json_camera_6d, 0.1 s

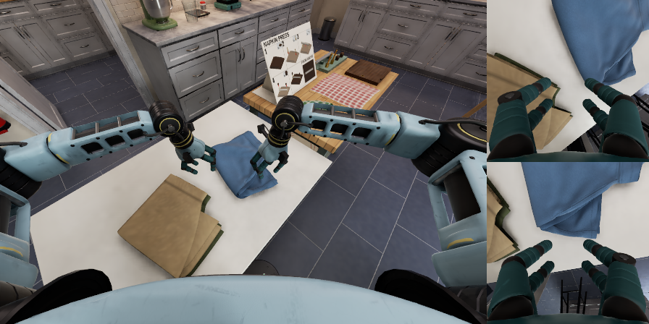R 77 23 557, -13 62 78, 88 -30 38, 44, tips 18 -30 131, 19 30 131, -19 30 131, -19 -30 131. L -139 12 573, 20 52 83, 98 -18 -12, 48, tips 18 32 131, 19 -32 131, -19 -32 131, -19 32 131. Base. Head 0 54. Camera 622, 0 -58 -81
{"right": {"position": [0.077, 0.023, 0.557], "rotation": [-0.467, -0.728, 0.502, 0.875, -0.300, 0.379], "gripper": 0.044, "thumb": [0.018, -0.030, 0.131], "index": [0.019, 0.030, 0.131], "middle": [-0.019, 0.030, 0.131], "ring": [-0.019, -0.030, 0.131]}, "left": {"position": [-0.139, 0.012, 0.573], "rotation": [-0.085, -0.832, 0.548, 0.976, -0.181, -0.123], "gripper": 0.048, "thumb": [0.018, 0.032, 0.131], "index": [0.019, -0.032, 0.131], "middle": [-0.019, -0.032, 0.131], "ring": [-0.019, 0.032, 0.131]}, "base": [0.000, 0.000, 0.000], "head": [0.000, 0.949]}

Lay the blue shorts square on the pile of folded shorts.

{"right": {"position": [0.033, 0.032, 0.571], "rotation": [-0.514, -0.709, 0.483, 0.857, -0.406, 0.316], "gripper": 0.047, "thumb": [0.018, -0.032, 0.131], "index": [0.019, 0.032, 0.131], "middle": [-0.019, 0.031, 0.131], "ring": [-0.019, -0.031, 0.131]}, "left": {"position": [-0.142, -0.019, 0.612], "rotation": [-0.239, -0.807, 0.540, 0.953, -0.301, -0.026], "gripper": 0.049, "thumb": [0.018, 0.032, 0.131], "index": [0.019, -0.032, 0.131], "middle": [-0.019, -0.032, 0.131], "ring": [-0.019, 0.033, 0.131]}, "base": [0.000, 0.000, 0.000], "head": [-0.002, 0.948]}
